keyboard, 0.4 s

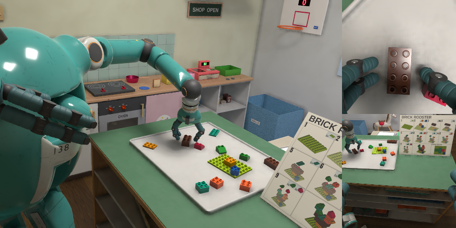R -152 179 424, 69 46 56, 64 -2 -77, 126, tips 0 -75 146, 12 74 147, -12 74 147. L 98 555 1137, 2 95 31, 97 5 -22, 53, tips 0 36 145, 12 -34 147, -12 -34 147. Base. Camera 591, 2 38 93, 100 -6 0

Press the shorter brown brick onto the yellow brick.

L> d1 f8 x14 thumb 0 -7 0 index 0 7 0 middle 0 7 0
